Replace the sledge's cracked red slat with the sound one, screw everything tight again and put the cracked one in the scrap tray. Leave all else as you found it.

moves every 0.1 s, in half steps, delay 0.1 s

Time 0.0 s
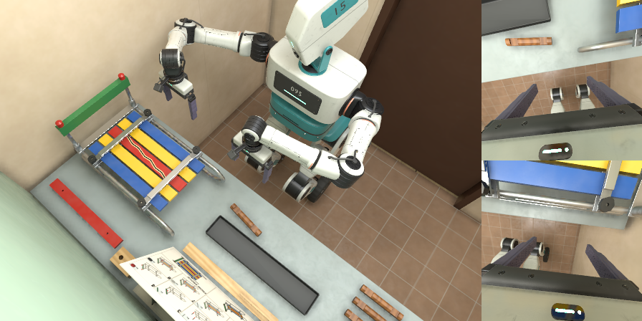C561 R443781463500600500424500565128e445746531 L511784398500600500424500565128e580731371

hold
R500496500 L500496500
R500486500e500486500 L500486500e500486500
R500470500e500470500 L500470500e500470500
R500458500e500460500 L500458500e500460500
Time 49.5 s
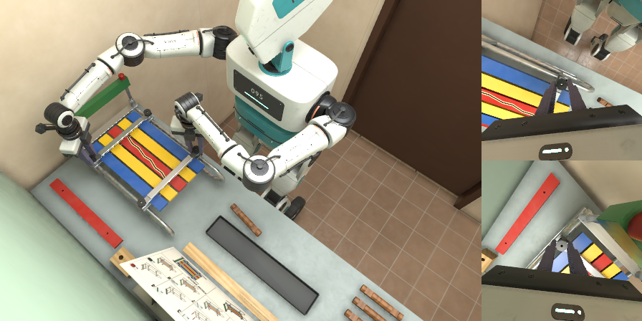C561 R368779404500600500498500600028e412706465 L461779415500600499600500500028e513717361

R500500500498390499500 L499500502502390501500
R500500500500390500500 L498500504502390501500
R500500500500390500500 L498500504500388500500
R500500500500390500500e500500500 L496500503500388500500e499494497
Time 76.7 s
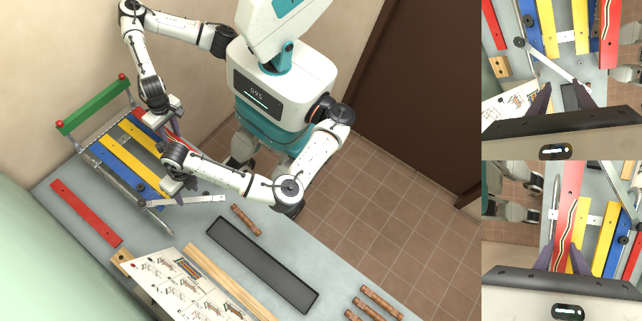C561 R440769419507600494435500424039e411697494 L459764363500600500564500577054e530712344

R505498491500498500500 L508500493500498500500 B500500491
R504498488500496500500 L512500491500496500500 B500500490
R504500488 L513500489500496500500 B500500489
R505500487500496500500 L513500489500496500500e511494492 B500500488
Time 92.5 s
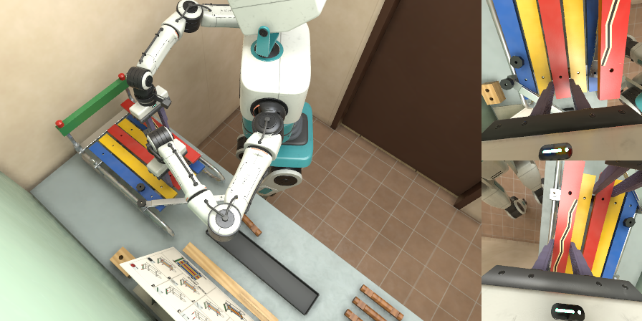C561 R429769428507600495436500423039e456702500 L444780385500600500563500578039e491721327

L499504502502498501500
L500506500
L498506499
L500506500
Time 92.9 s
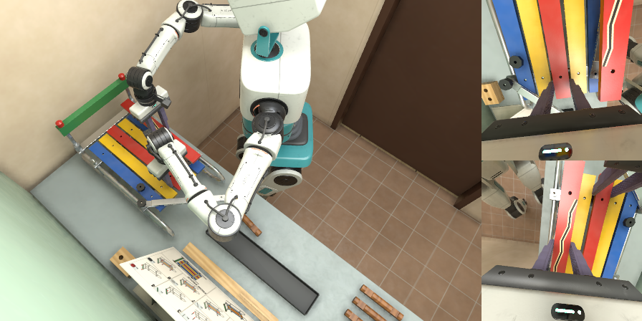C561 R429769428507600495436500423039e456702500 L444781385500600500562500578039e491721327

L500504500501504503500
hold
L498500499500502500500
hold
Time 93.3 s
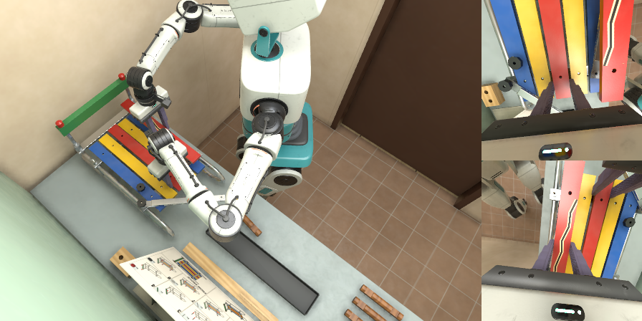C561 R429769428507600495436500423039e456702500 L444782385499600500564500577039e491721327

L500502500500498500500
L502502501
L501502503
hold
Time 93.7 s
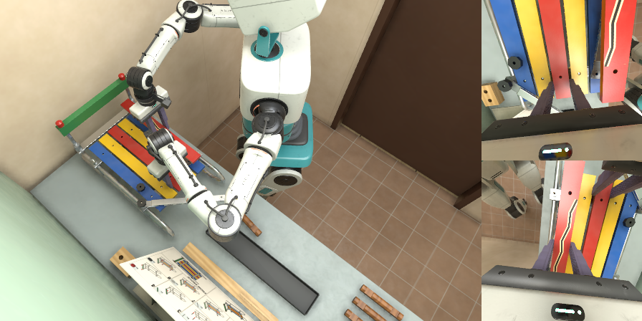C561 R429769428507600495436500423039e456702500 L444782385500600500563500578039e491721327

L500500500
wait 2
L500500500500500500514
L500500500500500500507
hold
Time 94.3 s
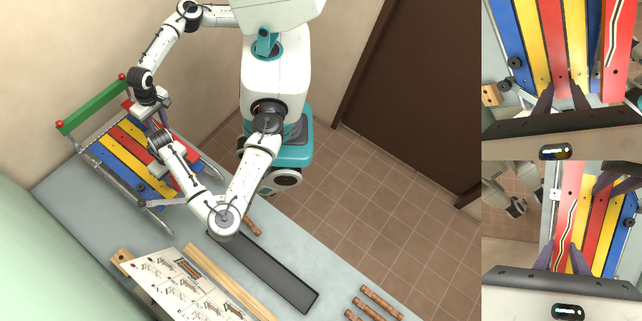C561 R429769428507600495436500423039e456702500 L444783385501600499563500578039e491721327

hold
L500496500
L503482499
L505462496
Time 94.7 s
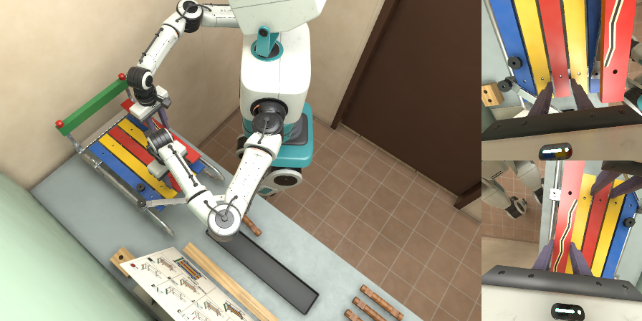C561 R429769428507600495436500423039e456702500 L444782385500600500563500578046e491721327

L506438494
R501498498500502500500 L508422493500502500510
R505498496500516500500 L511420497500514500500
R508498493500532500500 L510430503500530500500
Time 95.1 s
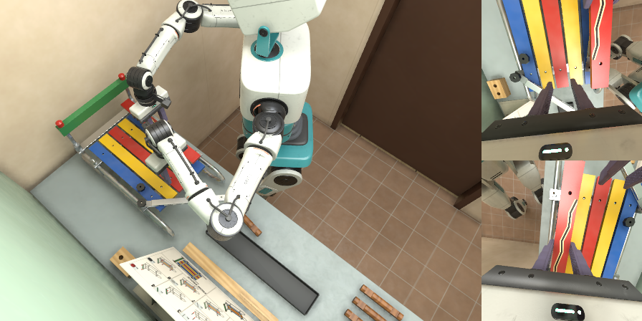C561 R429769428507600494434500425039e456702500 L445768384500600500565500576046e491719327

R510498490500548500500 L506462515500550500500
R512500486500558500500 L502492522500562500500
R511500488500552500500e504486497 L499506518499554497500
R509498491500536500500e505484498 L501504512498538499500e486496504
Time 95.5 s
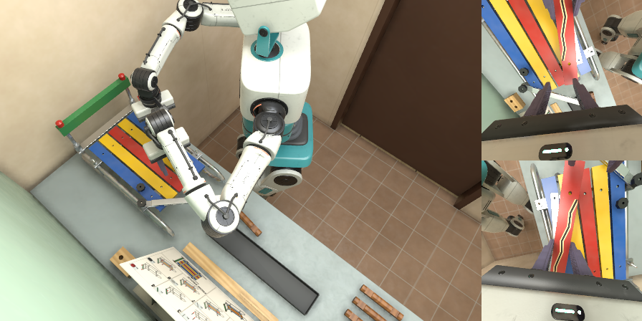C561 R432769425504600492411500454039e457700500 L447761387500600500588500547056e488717328

R505498496500518500500 L501502507500520500500e497496501
hold
hold
hold
L499514497
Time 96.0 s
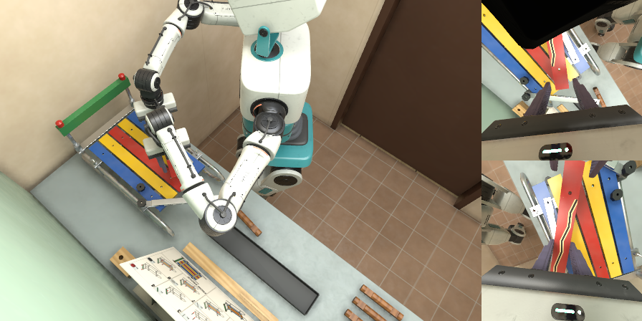C561 R433769424503600492406500465039e457698500 L447761388500600500594500535056e487717329

R502498501500502500500 L500528496
L500534496
L499530497
L498518499
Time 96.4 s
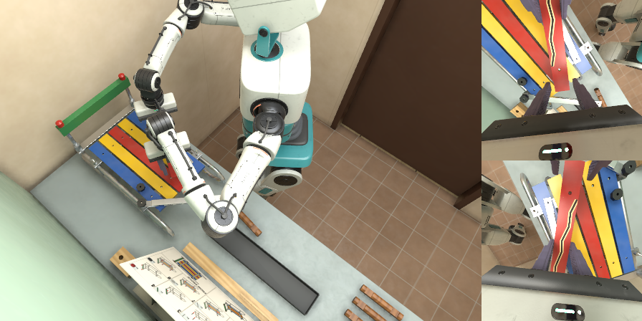C561 R433769424503600492406500466039e457698500 L447766388500600500594500535056e488718328

R498500499
hold
L500498500500500500464
hold
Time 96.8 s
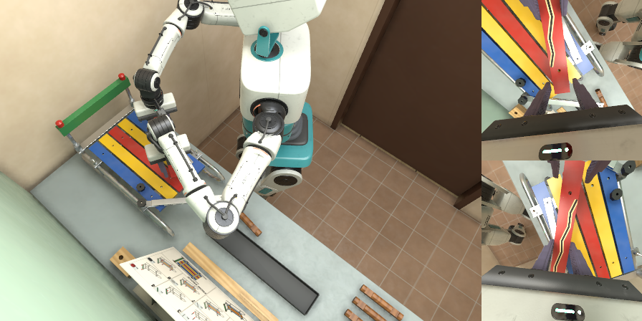C561 R433769424503600492406500466039e457698500 L446768387500600500594500535056e489719328

hold
L500500500
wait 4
R500500500500500500517
hold
hold
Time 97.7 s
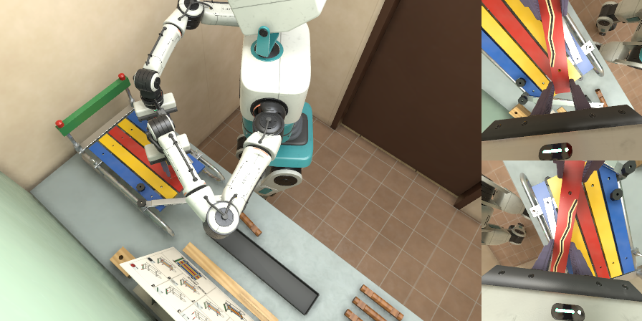C561 R433769424503600492406500465039e457698500 L446768387500600500594500535039e489719328

hold
hold
hold
R500492500
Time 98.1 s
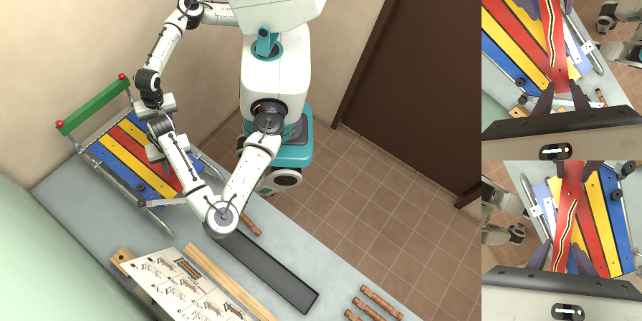C561 R433769424503600492406500466056e457698500 L446768387500600500594500535039e488719328

R502478501
R502462501
R500448500
R500448500 L504498488
